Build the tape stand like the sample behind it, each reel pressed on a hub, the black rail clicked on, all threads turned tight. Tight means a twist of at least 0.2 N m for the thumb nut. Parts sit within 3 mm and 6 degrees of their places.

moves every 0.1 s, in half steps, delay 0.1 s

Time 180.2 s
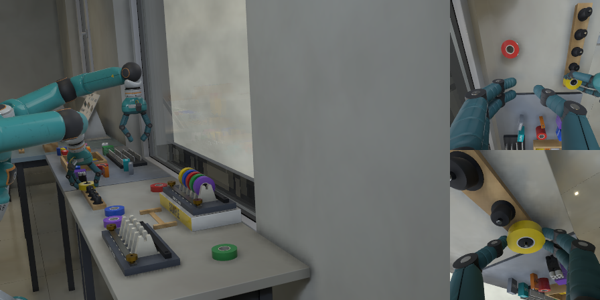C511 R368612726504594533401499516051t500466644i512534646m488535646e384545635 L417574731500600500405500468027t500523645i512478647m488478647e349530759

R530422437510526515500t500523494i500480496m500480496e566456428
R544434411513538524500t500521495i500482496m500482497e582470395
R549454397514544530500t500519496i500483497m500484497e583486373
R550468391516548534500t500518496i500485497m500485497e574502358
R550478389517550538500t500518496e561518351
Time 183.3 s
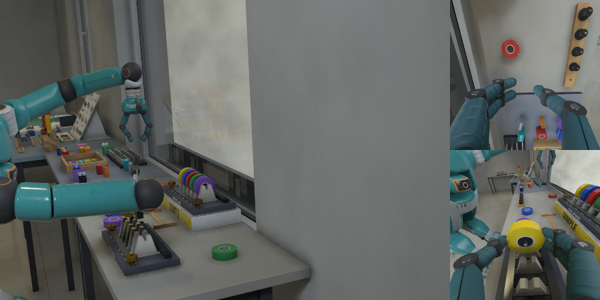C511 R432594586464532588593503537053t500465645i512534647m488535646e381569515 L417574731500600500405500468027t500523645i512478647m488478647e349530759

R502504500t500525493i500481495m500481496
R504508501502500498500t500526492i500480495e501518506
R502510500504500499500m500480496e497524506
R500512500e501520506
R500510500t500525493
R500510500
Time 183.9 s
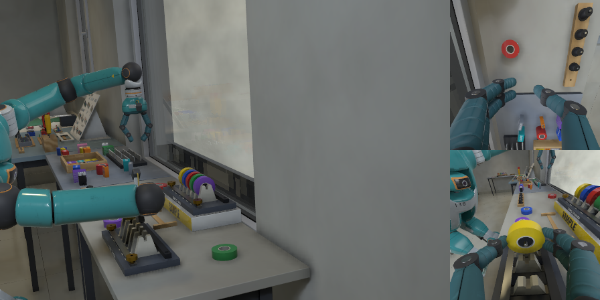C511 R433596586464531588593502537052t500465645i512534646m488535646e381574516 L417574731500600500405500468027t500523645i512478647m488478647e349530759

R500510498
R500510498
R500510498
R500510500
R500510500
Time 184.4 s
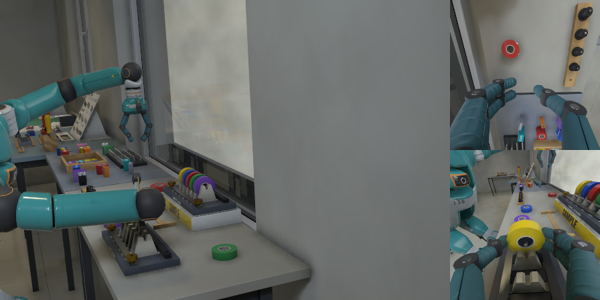C511 R433599586465531588593502537052t500465645i512534646m488535646e381575517 L417574731500600500405500468027t500523645i512478647m488478647e349530759

R500510500
R500510500
R500512500
R500510500
R500510500
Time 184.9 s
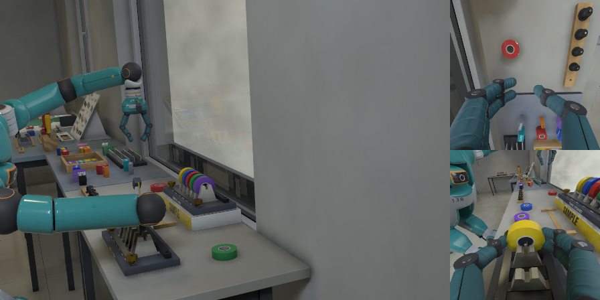C511 R433602586464531588593502537052t500465645i512534646m488535646e381576517 L417574731500600500405500468027t500523645i512478647m488478647e349530759

R500510500
R500510500
R500510500
R500510500
R500510500
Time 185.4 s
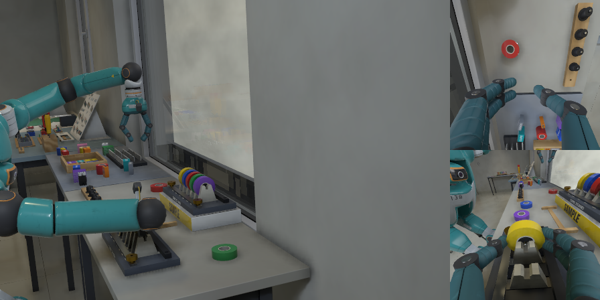C511 R433605586464531588593502537052t500465645i512534646m488535646e381578518 L417574731500600500405500468027t500523645i512478647m488478647e349530759

R500508500
R500506500
R500500500
hold
hold
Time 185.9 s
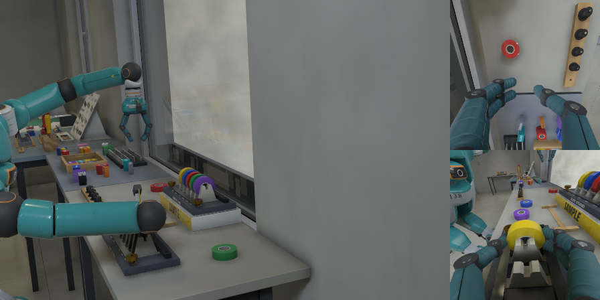C511 R433605586465531588593502537053t500465645i512534647m488536647e381578518 L417574731500600500405500468027t500523645i512478647m488478647e349530759

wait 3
Rt500524493m500481496
Rt500512498i500491499m500491499
Rt500499500i500500501m500500501
Rt500498500i500502500m500502500
Rt500497500i500502500m500503500
Rt500497500i500503499m500503499
Rt500495500i500505500m500504500
Rt500496500m500502500
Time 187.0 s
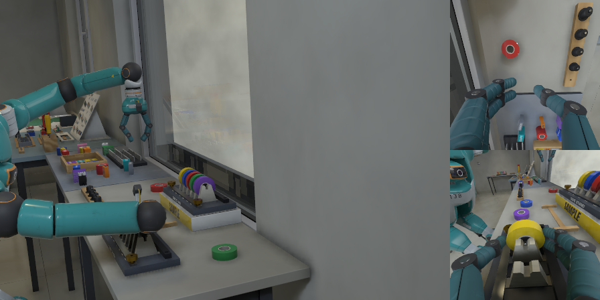C511 R433606586465531588593502537060t500461645i512537647m488539647e381578518 L417574731500600500405500468027t500523645i512478647m488478647e349530759

Ri500503500
hold
hold
hold
hold
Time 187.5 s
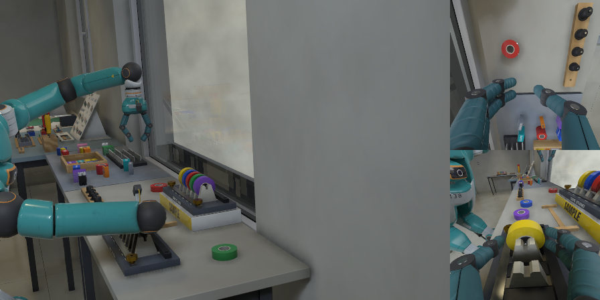C511 R433606586465531588593502537066t500458645i512541647m488541647e381578518 L417574731500600500405500468027t500523645i512478647m488478647e349530759

R505478493t500497500i500503500m500504500
R505456493499498496500t500495500i500506500m500506500
R489456525495496477500t500495500i500505500
R470468563491494457500
R462482576489492444500
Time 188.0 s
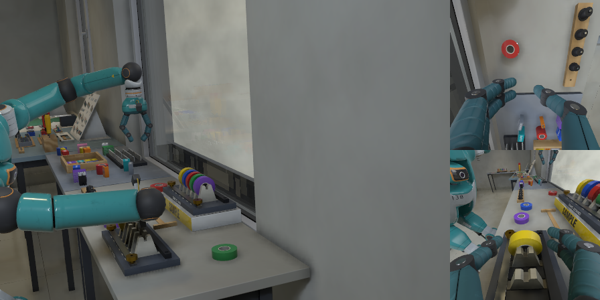C511 R431598589467538586592492539075t500453645i512546647m488546647e379573514 L417574731500600500405500468027t500523645i512478647m488478647e349530759

R465492572485488440500e486470480
R469498569484484437500e497470490
R472500565481480439500
R470502563479478441500
R470500561477476443500
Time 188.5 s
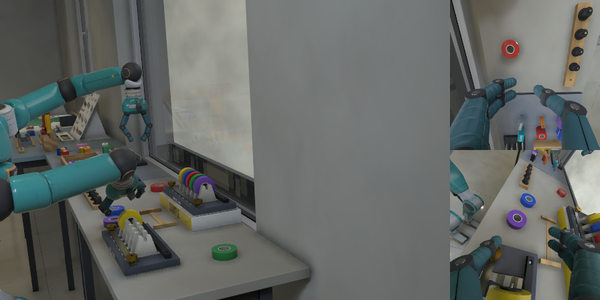C511 R422597609485565574568452556076t500453645i512546647m488546647e379566512 L417574731500600500405500468027t500523645i512478647m488478647e349530759

R472504561473472444500
R472506561470470448500
R472506561470468450500
R472506561468466452500
R472506563463466455500
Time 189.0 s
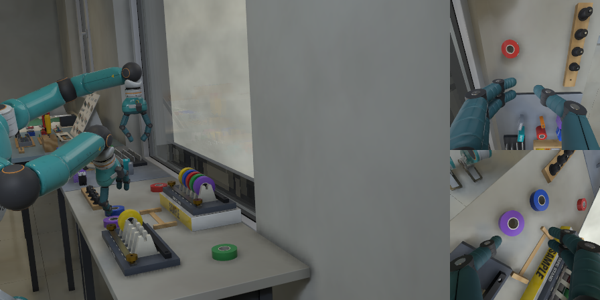C511 R414600627508586550515450585076t500453645i512546647m488546647e393564526 L417574731500600500405500468027t500523645i512478647m488478647e349530759

R472508565461464459500
R469510569460462463500
R467512570458462466500
R467514568459464471500
R470516565465470477500
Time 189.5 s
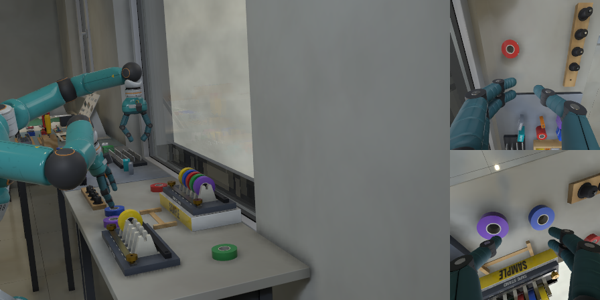C511 R407603643525594523474484595076t500453645i512546647m488546647e408561561 L417574731500600500405500468027t500523645i512478647m488478647e349530759

R475518551477480487500
R483516536491492495500
R492510517498498498500
hold
hold
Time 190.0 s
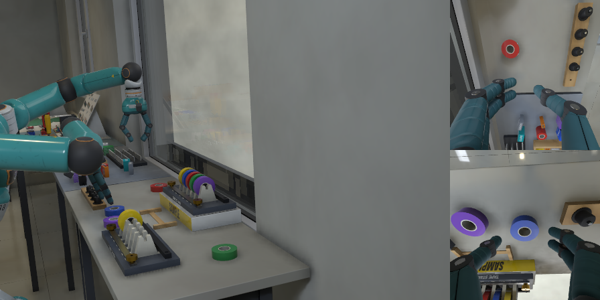C511 R402606653532594513462501592076t500453645i512546647m488546647e409560576 L417574731500600500405500468027t500523645i512478647m488478647e349530759

hold
R504512501t500503500i500498500m500498500
R510524501t500510500i500493500m500493500
R516534502t500505500i500497500m500497500
R518542504t500499500i500500499m500499500e499516494
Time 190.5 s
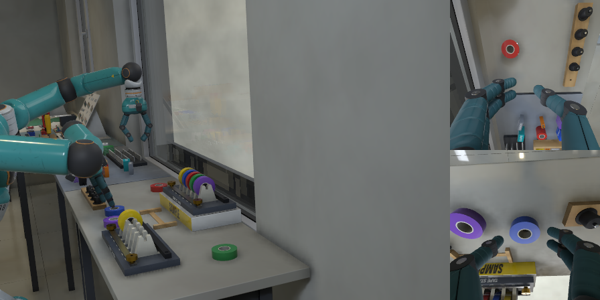C511 R405612653532594513462500592066t500459645i512542647m488542647e409563575 L417574731500600500405500468027t500523645i512478647m488478647e349530759

R512536503i500502500m500502500
R506522503
R504510502
hold
hold
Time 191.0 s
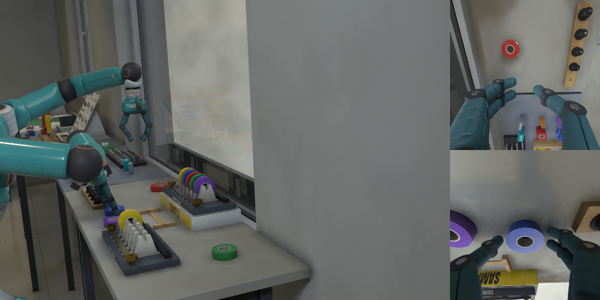C511 R406616654532594513462500592071t500455645i512543646m488544647e409565575 L417574731500600500405500468027t500523645i512478647m488478647e349530759

R500502498t500503500i500497500m500497500
Rt500504500
Rt500510500i500492500m500493500
Rt500515498i500487499m500489499
Rt500512498
Rt500512498i500488499m500489498
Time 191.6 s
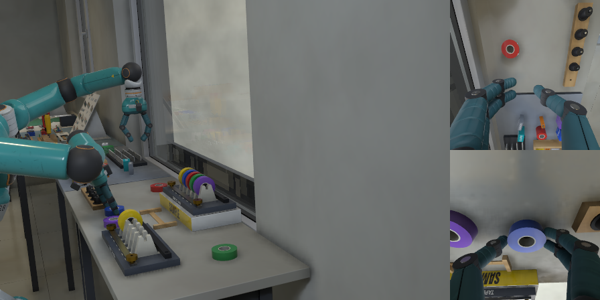C511 R406616654532594513462500592055t500465645i512537646m488538647e409565575 L417574731500600500405500468027t500523645i512478647m488478647e349530759

Rm500489498
Rt500514498i500487499m500487498
hold
Rt500514497
hold
R500498502
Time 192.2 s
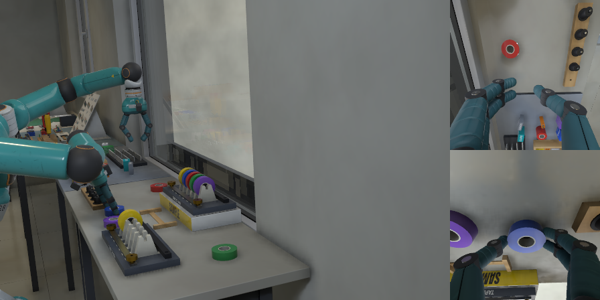C511 R406616654532594513462500592054t500465645i512536646m488536646e409565575 L417574731500600500405500468027t500523645i512478647m488478647e349530759

R497478508498496502500
R492454519498488502500
R476440547496466503500
R460440574491442507500
R455450585491432507500
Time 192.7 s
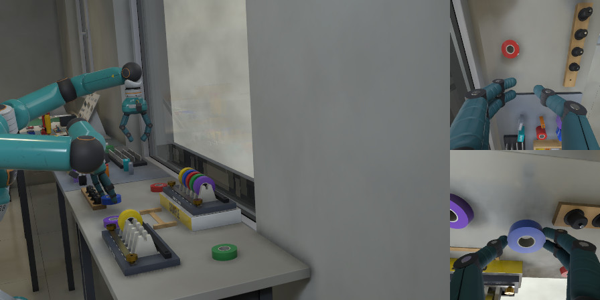C511 R401605664525595516440502580054t500465645i512536647m488536646e409558584 L417574731500600500405500468027t500523645i512478647m488478647e349530759

R455466585493430507500
R457476581497430506500
R458480579499428506500
R458484579501428504500
R455490583506430503500
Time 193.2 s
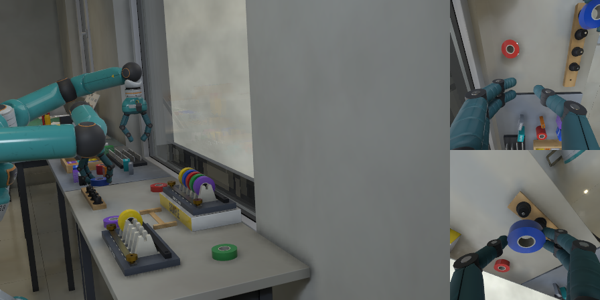C511 R388598687506597524403500524054t500465645i512536647m488536646e405553602 L417574731500600500405500468027t500523645i512478647m488478647e349530759

R453494587508430501500
R453498587510430501500
R455508585512438500500
R458518577512450500500
R471526553506470499500
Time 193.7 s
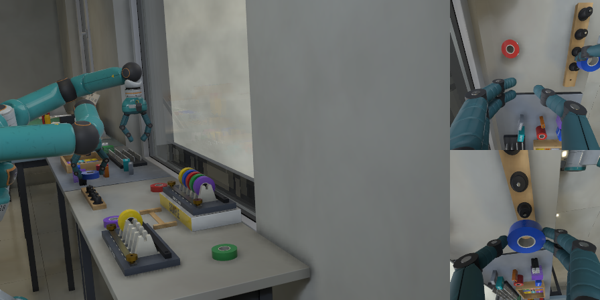C511 R375599710488594531406499465054t500465645i512536647m488536646e396556620 L417574731500600500405500468027t500523645i512478647m488478647e349530759

R487530527
R495520507502498498500
hold
R500500500
hold
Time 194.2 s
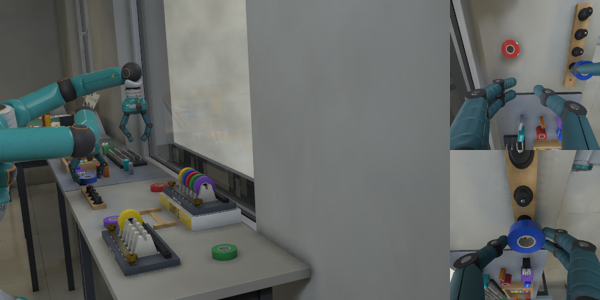C511 R373603714487594531408501461054t500465645i512536647m488536646e394558623 L417574731500600500405500468027t500523645i512478647m488478647e349530759

hold
R502504500498500500500
R504508501
R502510500498500498500
R502512500496500498500e498492504
R502512500e497494506
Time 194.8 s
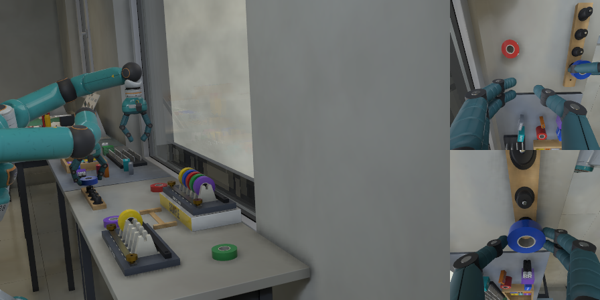C511 R374605714488595529408501460054t500465645i512536647m488536646e393558624 L417574731500600500405500468027t500523645i512478647m488478647e349530759

R500510500
R500510500500498500500
R500510500
R500510500
R500510500
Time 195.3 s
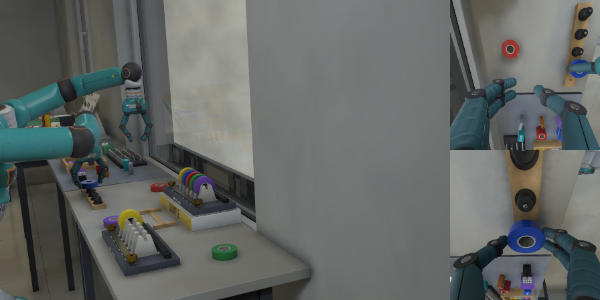C511 R374608714488595529409501460054t500465645i512536647m488536646e393559624 L417574731500600500405500468027t500523645i512478647m488478647e349530759

hold
R500502500
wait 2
R500506500t500526492i500479495m500479496
R500510500t500540483i500468490m500468491
R500516500t500544480i500464488m500464489
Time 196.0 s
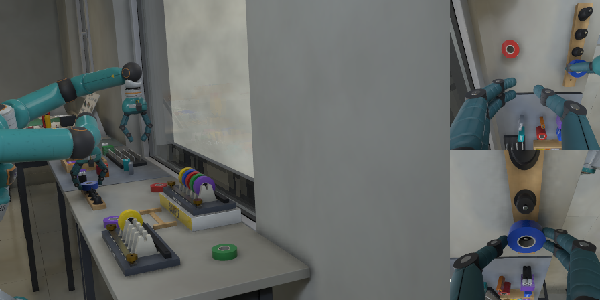C511 R374610714488595529408501460053t500465645i512535646m488536646e393560624 L417574731500600500405500468027t500523645i512478647m488478647e349530759

R500520500t500544479i500463487m500463488
R500520500
R500520498t500543480
R500524498
R500526498
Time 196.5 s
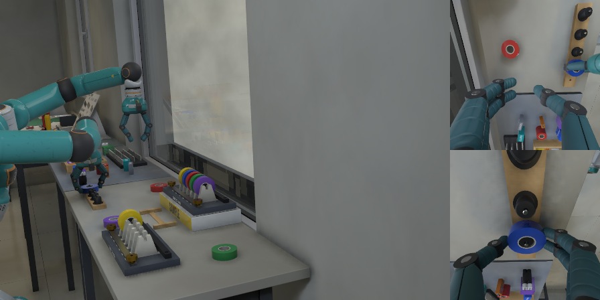C511 R374612714488595530408501460052t500467644i512535646m488536646e393562623 L417574730500600500405500468027t500523645i512478647m488478647e349530759

hold
hold
R500500500t500539484i500468491m500467491
R503472494498504500500t500533488i500472493m500472493
R516442466501518506500t500527492i500477495m500477495
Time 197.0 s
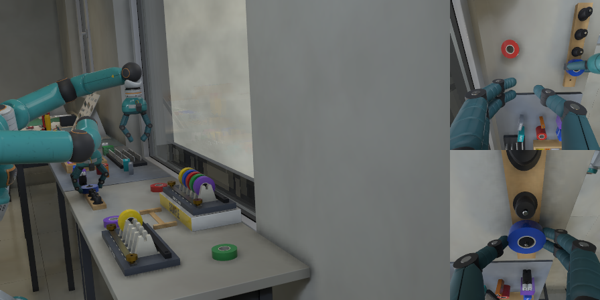C511 R374610714488595529408500461052t500467644i512535646m488536646e393561623 L417574731500600500405500468027t500523645i512478647m488478647e349530759

R533428430506534515500t500522494i500480496m500480496
R544438407507546523500t500520495i500482497m500482497e560498393
R547452399506554529500t500519495i500484497m500484497e554508378
R545462397508558533500t500518496i500485497e543516370
R545468397507560537500t500517497i500485498m500485498e529526371
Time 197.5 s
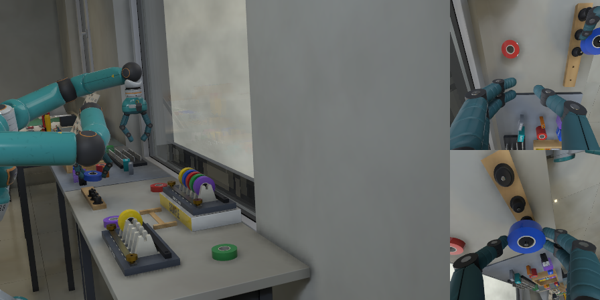C511 R385595690483589542402480503053t500465645i512535646m488536646e407561594 L417574731500600500405500468027t500523645i512478647m488478647e349530759

R545470401505558539500t500516497i500486498m500486498
R545476403503556541500
R544480407503556543500i500488498m500488498
R542482409502554545500t500516497
R542482409502552547500
